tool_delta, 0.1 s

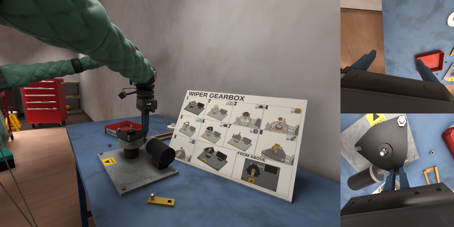R -95 207 641, 0 100 -1, -39 1 92, 12. L -259 59 1185, 0 100 0, 44 0 -90, 110. Camera 1183, 1 22 98, 100 -3 0

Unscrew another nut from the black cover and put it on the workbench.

R500501500499500447495 L500500500500500500500
